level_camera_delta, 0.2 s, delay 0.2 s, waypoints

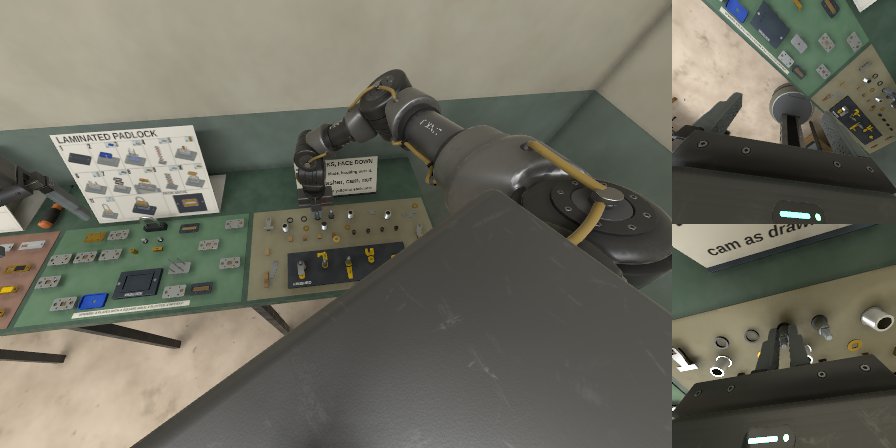R -67 721 498, 0 100 0, 99 0 11, 14. L -477 339 203, 0 100 0, 81 0 58, 110. Head -36 58. Camera 746, 0 85 53, 100 0 0

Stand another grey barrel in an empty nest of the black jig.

R502454498500500500486 L500500500 E500500
